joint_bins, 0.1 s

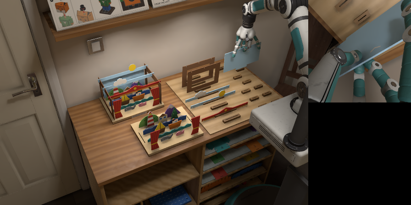R joints 15 45 76 0 58 -15, 685 -167 200, 0 0 -100, 100 0 0, 1, tips 0 -7 146, 90 -29 145, 6 7 148, -6 7 147, -90 -29 145. Torso joints 743. Base. Camera -556 977 1213, 69 -31 -66, -44 -90 -3

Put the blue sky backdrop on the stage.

124 115 149 128 120 132 0 128 128 128 128 128 128 128 128 128 128 128 128 128 128 128 128 128 128 128
